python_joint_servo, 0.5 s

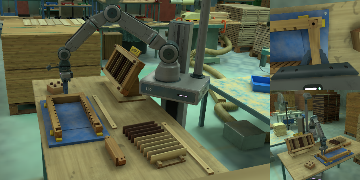R joints 73 54 15 84 -18 45 -6, 330 -530 90, 0 0 -100, -70 -71 0, 31. Torso joints 613. Base. Camera 1730 534 754, -86 -38 -35, -42 91 4
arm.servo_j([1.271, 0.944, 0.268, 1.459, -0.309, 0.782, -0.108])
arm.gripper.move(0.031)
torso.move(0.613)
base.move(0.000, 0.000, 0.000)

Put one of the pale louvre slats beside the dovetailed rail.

arm.servo_j([1.183, 0.778, 0.285, 1.739, -0.322, 0.671, 0.048])
arm.gripper.move(0.020)
